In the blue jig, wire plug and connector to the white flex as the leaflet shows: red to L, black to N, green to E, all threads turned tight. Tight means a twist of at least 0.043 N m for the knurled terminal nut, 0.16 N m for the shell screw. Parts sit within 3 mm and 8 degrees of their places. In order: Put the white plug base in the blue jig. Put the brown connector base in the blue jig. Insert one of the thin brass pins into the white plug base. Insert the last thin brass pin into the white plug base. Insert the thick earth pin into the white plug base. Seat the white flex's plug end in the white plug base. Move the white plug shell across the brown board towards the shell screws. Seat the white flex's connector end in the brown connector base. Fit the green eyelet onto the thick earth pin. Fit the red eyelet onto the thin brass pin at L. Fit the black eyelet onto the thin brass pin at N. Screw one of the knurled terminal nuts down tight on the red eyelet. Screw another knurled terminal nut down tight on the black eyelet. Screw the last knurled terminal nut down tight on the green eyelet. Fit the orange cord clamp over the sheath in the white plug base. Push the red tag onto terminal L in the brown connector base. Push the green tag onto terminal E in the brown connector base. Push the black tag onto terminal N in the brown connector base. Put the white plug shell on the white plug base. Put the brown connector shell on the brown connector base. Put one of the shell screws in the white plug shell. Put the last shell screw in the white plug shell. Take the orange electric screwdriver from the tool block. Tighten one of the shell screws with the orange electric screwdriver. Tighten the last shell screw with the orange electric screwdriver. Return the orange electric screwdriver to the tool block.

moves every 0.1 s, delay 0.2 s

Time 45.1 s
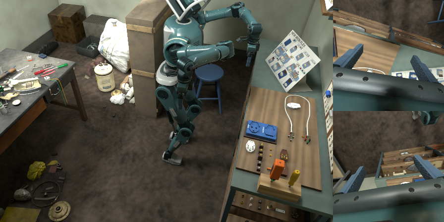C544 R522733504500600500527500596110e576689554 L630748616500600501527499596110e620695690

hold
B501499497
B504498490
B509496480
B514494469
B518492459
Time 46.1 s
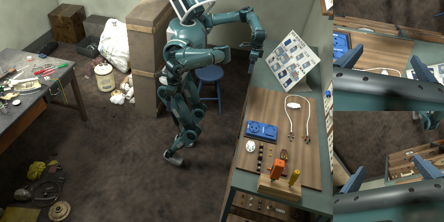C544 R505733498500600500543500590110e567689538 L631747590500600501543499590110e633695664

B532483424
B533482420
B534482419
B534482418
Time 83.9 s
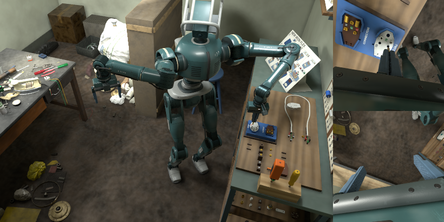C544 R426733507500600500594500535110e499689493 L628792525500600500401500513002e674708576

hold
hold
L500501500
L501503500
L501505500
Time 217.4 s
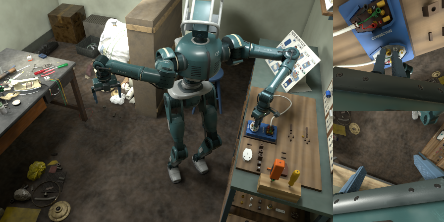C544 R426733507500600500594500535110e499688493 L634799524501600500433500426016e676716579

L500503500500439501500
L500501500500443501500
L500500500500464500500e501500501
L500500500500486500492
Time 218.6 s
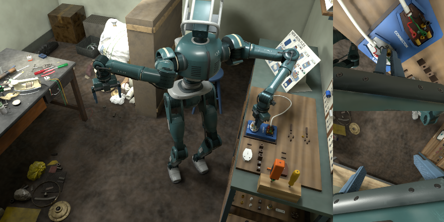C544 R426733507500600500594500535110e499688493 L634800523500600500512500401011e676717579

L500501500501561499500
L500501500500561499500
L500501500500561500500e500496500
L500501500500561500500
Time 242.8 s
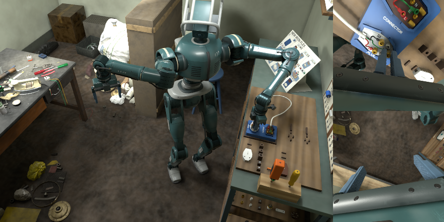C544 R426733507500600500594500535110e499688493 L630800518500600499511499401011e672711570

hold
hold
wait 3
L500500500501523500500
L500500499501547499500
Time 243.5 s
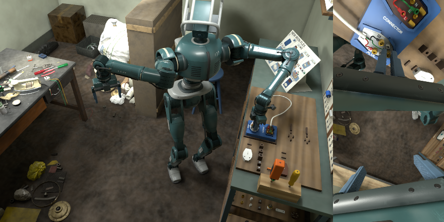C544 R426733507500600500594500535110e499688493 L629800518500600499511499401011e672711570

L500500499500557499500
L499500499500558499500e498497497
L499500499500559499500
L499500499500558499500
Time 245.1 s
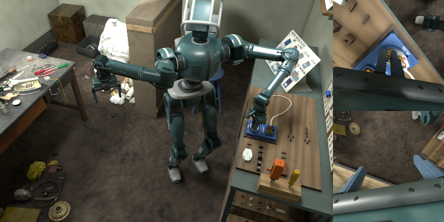C544 R426733507500600500594500535110e499688493 L628800518501600500495500600011e671710569

L501500502501559499500
L501500501501558499500
L501500501501558499500e501498502
L502500501500558499500
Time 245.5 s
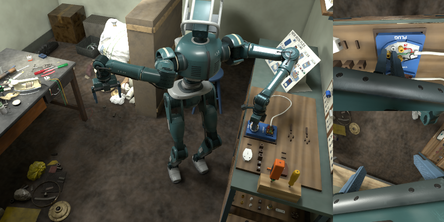C544 R426733507500600500594500535110e499688493 L628800519501600500579500562011e671710569

L502500500501558499500e499497499
L502500500501554499500
L501500500500535499500
hold
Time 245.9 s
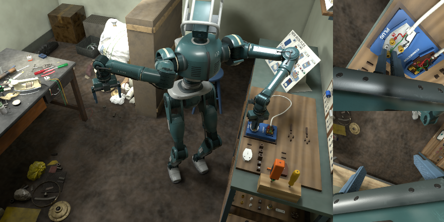C544 R426733507500600500594500535110e499688493 L629800519501600500600499493011e671709569

L500500500500502500500
hold
hold
L500500500500500500505
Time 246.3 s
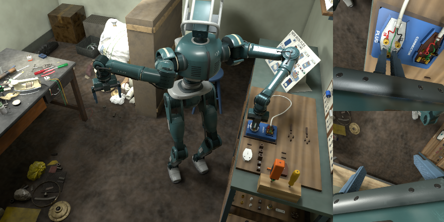C544 R426733507500600500594500535110e499688493 L629800519500600500596500472011e671709569

hold
hold
hold
L500500500500496500500
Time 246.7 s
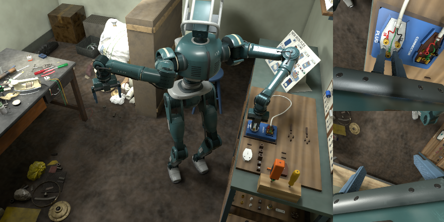C544 R426733507500600500594500535110e499688493 L629800519500600500596500472016e671709569

L500498498500475500500
L499497497500453501500e499497499
L499498498500442501500
L500499499500440501500
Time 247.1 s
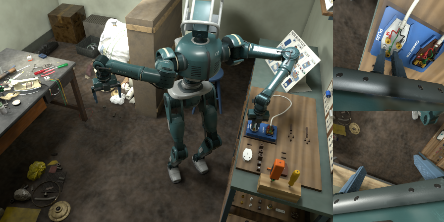C544 R426733507500600500594500535110e499688493 L629799518500600500599500517016e671709569

L500500500500439501500
L500500500499439501500e500499500
L500500500500439500500
L500500500500439501500
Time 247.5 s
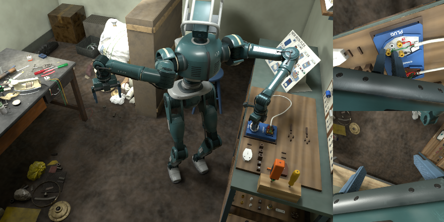C544 R426733507500600500594500535110e499688493 L629799518500600500558500581016e671709569

L500500500500439501500
L500500500499439501500e500499501
L500500500499439500500
L500500500500439501500
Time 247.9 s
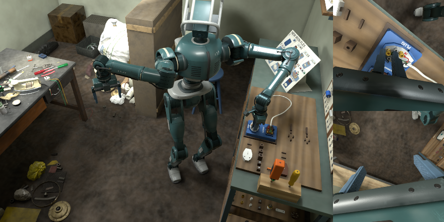C544 R426733507500600500594500535110e499688493 L629799518500600500463500593016e671709569

L500500500500439501500e501500501
L500500501500439501500
L500500500500439501500
L500500500500440501500e500500500
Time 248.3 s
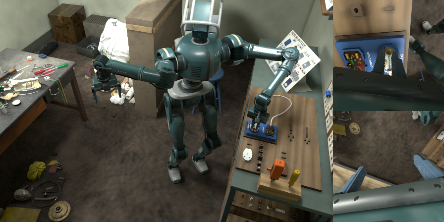C544 R426733507500600500594500535110e499688493 L629799518500600500408500540016e671709569

L500500500500439500500
L500500500500439500500
L500500500500439501500e500500500
L500500500499439501500
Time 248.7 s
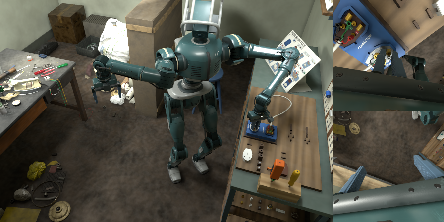C544 R426733507500600500594500535110e499688493 L629799518500600500411501454016e671710570

L500502500500440500500
L500504500500440501500e499502498
L500503499500439501500
L500501500500443500500
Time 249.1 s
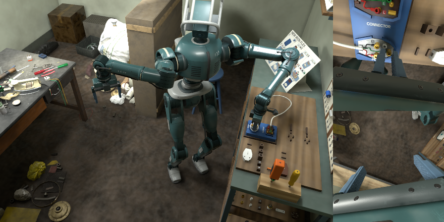C544 R426733507500600500594500535110e499688493 L629800518500600500480500402016e671710569

L500500500500464500500
L500500500500486500492
hold
hold
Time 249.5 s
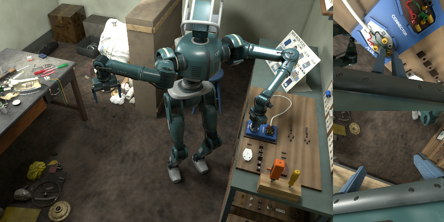C544 R426733507500600500594500535110e499688493 L629800518500600500534500406012e672711569

hold
L500500500500505500500
L500500500500525500500
L500500500500547500500e499497499
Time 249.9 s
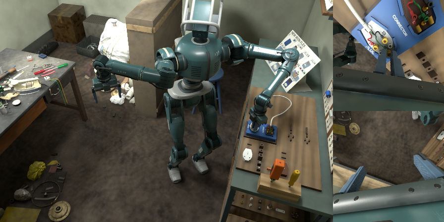C544 R426733507500600500594500535110e499688493 L629800518501600500532500405011e672711569

L500500500500558499500
L500500500500561499500
L500500500500561499500
L500500501500561500500e500498501
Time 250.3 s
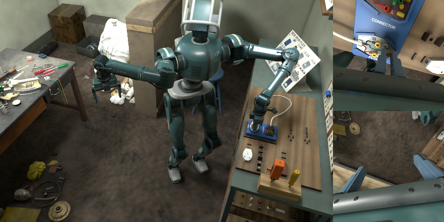C544 R426733507500600500594500535110e499688493 L629800518501600500457500410011e671711569

L500500501500561499500
L500500500500561499500
L500500500501560499500e499498498
L500500500501561499500
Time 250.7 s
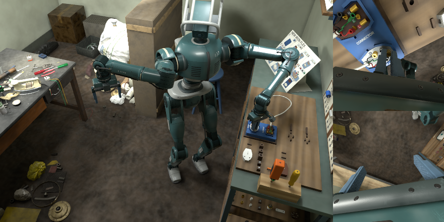C544 R426733507500600500594500535110e499688493 L629800518500600500403500477011e671710569

L500500500500561499500
L500500500500560499500e500499500
L501500500500560499500
L500500500500561499500
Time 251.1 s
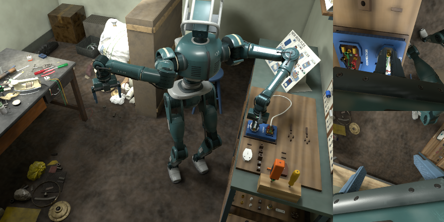C544 R426733507500600500594500535110e499688493 L629800518500600500421500561011e671710569

L500500500500561500500e500498501
L500500500501561499500
L500500500501561499500
L500500500500561499500e500498500
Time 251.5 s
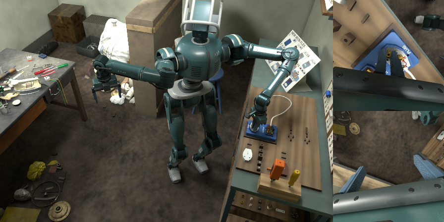C544 R426733507500600500594500535110e499689493 L629800518500600500498500600011e671709569

L500500500500561500500
L500500500500561499500
L500500500500560499500e499498499
L500500500500561499500
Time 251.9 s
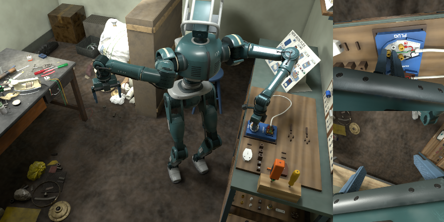C544 R426733507500600500594500535110e499688493 L629800518500600500583500556011e671709569

L500500500501561499500
L501500500501557499500
L500500500500536499500
hold
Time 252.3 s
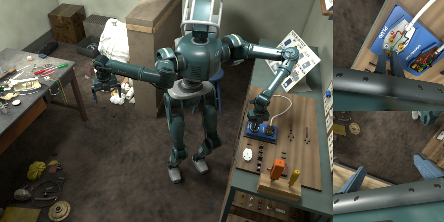C544 R426733507500600500594500535110e499688493 L629800518500600500599500484011e671709569

L500500500500502500500
hold
hold
L500500500500500500510
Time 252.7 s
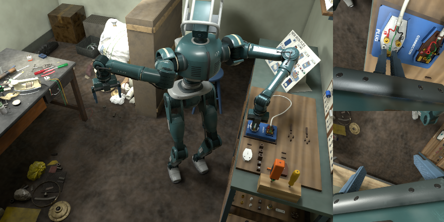C544 R426733507500600500594500535110e499688493 L629800518500600500596500472011e671709569

L500500500500500500505
hold
hold
L500499500500496500500
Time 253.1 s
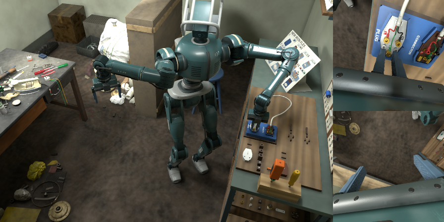C544 R426733507500600500594500535110e499688493 L629800518500600500596500472016e671709569

L500498500500476500500e499497499
L500497500499453500500
L500497500499441500500e501497502
L500499501500439501500
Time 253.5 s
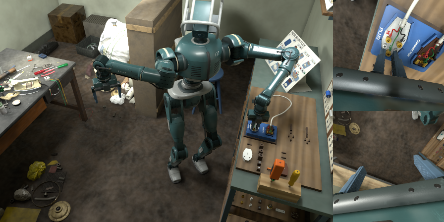C544 R426733507500600500594500535110e499688493 L629799518500600500600500506016e671708569

L500500500500439501500e500499500
L500501500500439501500
L500500500500440501500
L500500500500439501500e500500500
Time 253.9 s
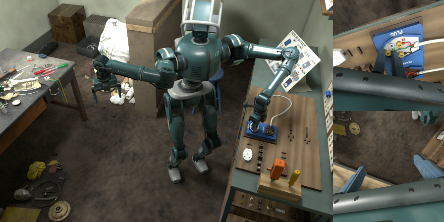C544 R426733507500600500594500535110e499688493 L629799518501600500558500581016e671708569

L500500500499439501500
L500500500499439500500
L500500500500439501500e500500500
L500500500500439501500
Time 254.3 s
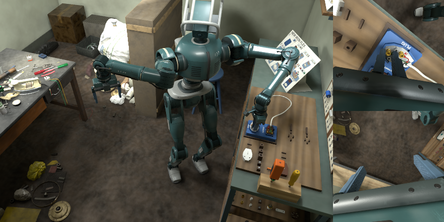C544 R426733507500600500594500535110e499688493 L629799518501600500463500593016e671709569

L500500500500439501500
L500500500500439501500e500500500
L500500500500439500500
L500500500500439500500
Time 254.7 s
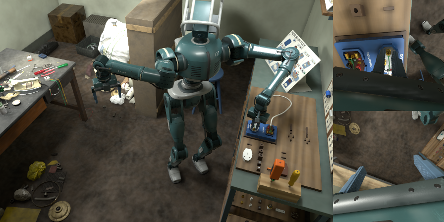C544 R426733507500600500594500535110e499688493 L629799518500600500408500540016e671709569

L500500500499439501500e501500502
L501500500499439501500
L500500500500440501500
L499500500500440501500e499501498
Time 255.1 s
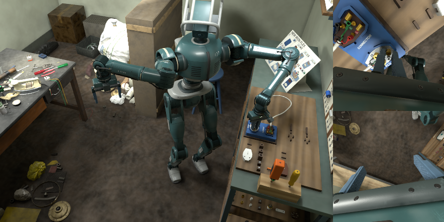C544 R426733507500600500594500535110e499689493 L629799518500600500417500444016e671709570

L500502500500439500500
L500503500500439500500
L500503500500439501500e500503500
L500501500500443501500
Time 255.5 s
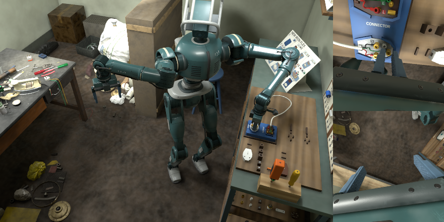C544 R426733507500600500594500535110e499688493 L629800518501600500480500402016e671710569

L500500500500464501500
L500500500500486500492
hold
hold
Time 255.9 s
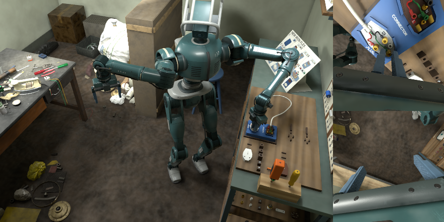C544 R426733507500600500594500535110e499689493 L629800518500600500534500406014e671711569

hold
L500500500500505500500
L500500500500525500500e500497500
L500500500500547500500
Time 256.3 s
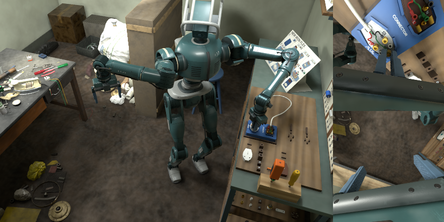C544 R426733507500600500594500535110e499689493 L629800518500600500532500405011e671711569

L500500500500558499500
L500500500500560499500e499497499
L500500500500561499500
L500500500500561499500
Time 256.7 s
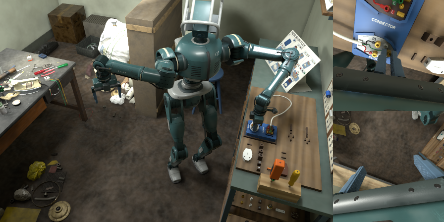C544 R426733507500600500594500535110e499688493 L629800518500600500447500415011e671710569

L500500501500561499500
L500500501500561499500e499497499
L500500501501561499500
L500500500501561499500
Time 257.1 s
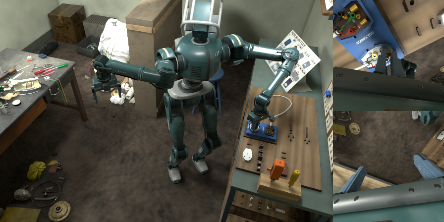C544 R426733507500600500594500535110e499688493 L629800518500600499403500476011e671710569

L500500500500561499500
L501500500500561499500e499498499
L501500500500561499500
L500500500501561499500
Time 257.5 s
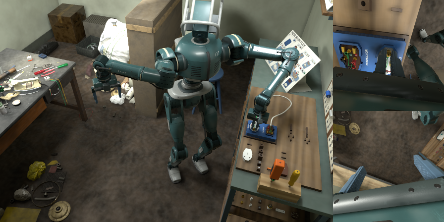C544 R426733507500600500594500535110e499688493 L629800518501600500428501569011e671709569

L500500500501561499500e500499500
L500500500500561499500
L500500500500561500500e499498499
L500500500500561500500
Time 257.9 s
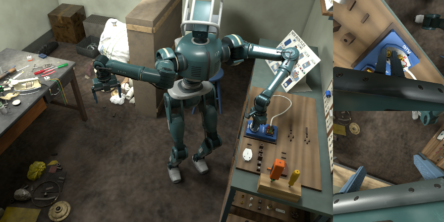C544 R426733507500600500594500535110e499689493 L629800518501600500498500600011e671709569

L500500500500560499500
L500500501500560499500
L500500500501561499500e498497497
L500500500501561499500
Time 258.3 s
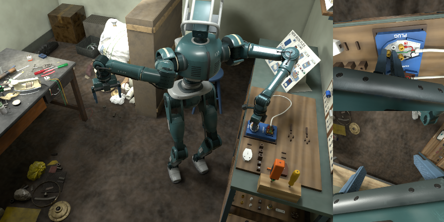C544 R426733507500600500594500535110e499688493 L629800518500600500576500565011e671709569

L500500500500560499500
L500500500500557499500
L500500500500536499500
L500500500500514500500
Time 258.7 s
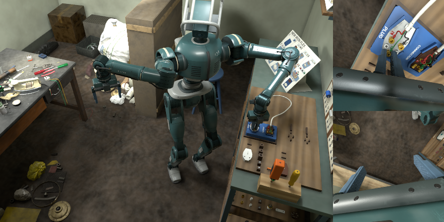C544 R426733507500600500594500535110e499688493 L629800518500600500599500484011e671709568

hold
hold
L500500500500500500505
hold
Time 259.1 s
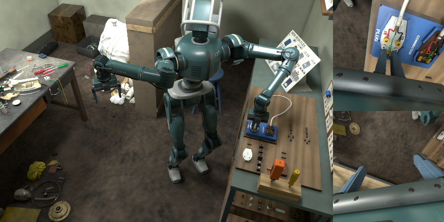C544 R426733507500600500594500535110e499688493 L629800518500600500596500472011e671709569

hold
hold
L500499500500496500500
L500498500500475500500e498496498
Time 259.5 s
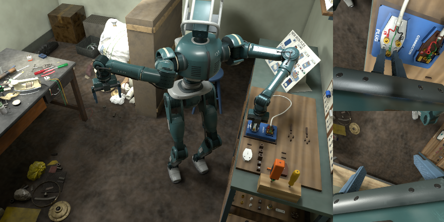C544 R426733507500600500594500535110e499688493 L629800518500600500596500472016e671709569

L500496500500452500500
L500497500500442501500
L500499500500440501500e500501500
L501501500500439501500
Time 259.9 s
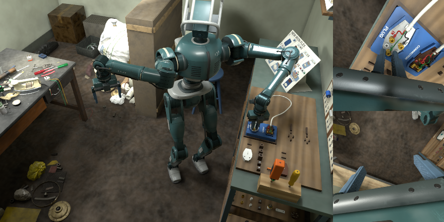C544 R426733507500600500594500535110e499688493 L629799518500600500596500528016e671708569

L500500500499439500500
L500500500500440500500e500499500
L500500500500439501500
L500500500499439501500e500498501
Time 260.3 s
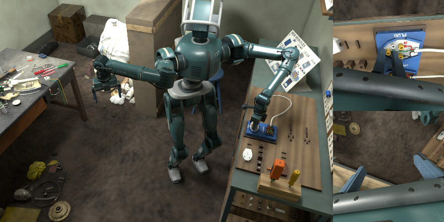C544 R426733507500600500594500535110e499688493 L629799518501600500529500596016e671708569

L500500500499439501500
L500500500500439501500
L500500500500439501500e501500501
L500500500500439501500
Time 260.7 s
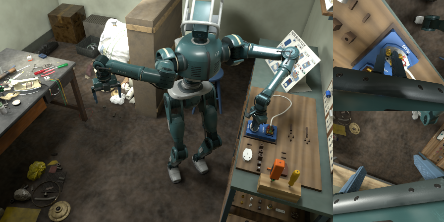C544 R426733507500600500594500535110e499689493 L629799518500600500453500588016e671708569

L500500500500440500500
L500500500500439500500e500498500
L500500500499439501500
L500500500499439501500
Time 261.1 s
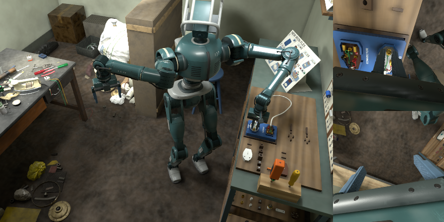C544 R426733507500600500594500535110e499689493 L629799518501600500402500519016e671708569

L500500500500439501500e500499500
L500500500500439501500
L500500500500439501500
L500502500500439501500
